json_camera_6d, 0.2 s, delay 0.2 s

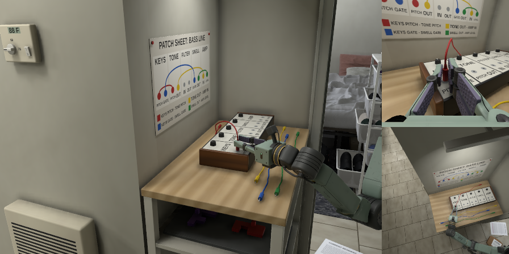R 165 54 1069, -63 -19 76, 78 -23 59, 11. Base. Camera 484, -3 -95 -32
{"arm": {"position": [0.165, 0.054, 1.069], "rotation": [-0.065, -0.955, -0.288, 0.776, -0.230, 0.587], "gripper": 0.011}, "base": [0.000, 0.000, 0.000]}

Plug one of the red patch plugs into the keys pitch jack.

{"arm": {"position": [0.164, 0.064, 1.073], "rotation": [-0.081, -0.957, -0.279, 0.776, -0.237, 0.585], "gripper": 0.000}, "base": [0.000, 0.000, 0.000]}
